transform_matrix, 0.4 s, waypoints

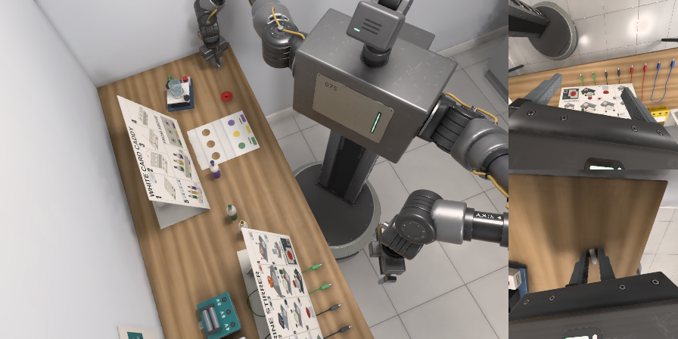R -69 -680 13, -1 0 -100, -95 32 1, 19. L 399 259 327, 0 0 -100, 83 55 0, 110. Base. Camera 719 159 1338, -31 -28 -91, -57 82 -6
right matrix: -0.317 -0.949 -0.007 -0.069 -0.949 0.317 -0.001 -0.680 0.003 0.006 -1.000 0.013; gripper: 0.019
left matrix: -0.552 0.834 -0.001 0.399 0.834 0.552 0.004 0.259 0.004 0.002 -1.000 0.327; gripper: 0.110
base: 0.000 0.000 0.000

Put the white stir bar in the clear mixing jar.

right matrix: -0.316 -0.949 -0.007 -0.069 -0.949 0.316 -0.001 -0.680 0.003 0.006 -1.000 0.013; gripper: 0.000
left matrix: -0.552 0.834 -0.001 0.400 0.834 0.552 0.004 0.260 0.003 0.001 -1.000 0.327
